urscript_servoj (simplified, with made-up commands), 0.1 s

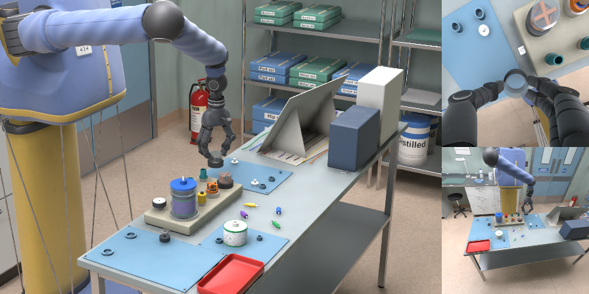R joints 102 4 -116 111 -63 3 -46, 578 134 69, -1 -1 -100, -48 -88 1, 39, tips 0 -32 176, 15 29 178, -15 30 178. Torso joints 804. Base. Camera 1767 -1875 1052, -46 80 -38, 87 50 0
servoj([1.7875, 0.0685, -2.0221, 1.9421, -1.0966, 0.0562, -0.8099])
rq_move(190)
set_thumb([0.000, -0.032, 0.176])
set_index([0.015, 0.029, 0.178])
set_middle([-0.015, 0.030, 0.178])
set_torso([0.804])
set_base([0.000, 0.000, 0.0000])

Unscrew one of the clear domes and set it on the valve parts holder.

servoj([1.7144, 0.0223, -1.9987, 1.9108, -1.1251, -0.0021, -0.4747])
rq_move(215)
set_thumb([0.000, -0.011, 0.170])
set_index([0.015, 0.012, 0.173])
set_middle([-0.015, 0.012, 0.173])
set_base([0.000, 0.000, -0.0001])
